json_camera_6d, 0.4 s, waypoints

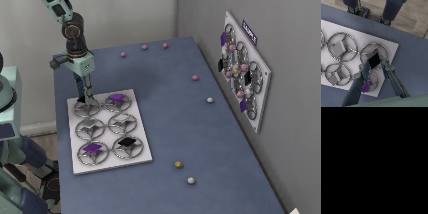R -266 -40 1449, 1 74 67, -71 -47 53, 31. Base. Camera 1010, -1 -74 -67
{"arm": {"position": [-0.266, -0.040, 1.449], "rotation": [-0.707, 0.479, -0.521, -0.707, -0.471, 0.527], "gripper": 0.031}, "base": [0.000, 0.000, 0.000]}

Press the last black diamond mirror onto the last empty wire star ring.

{"arm": {"position": [-0.265, -0.038, 1.450], "rotation": [-0.707, 0.479, -0.521, -0.707, -0.471, 0.527], "gripper": 0.028}, "base": [0.000, 0.000, 0.000]}
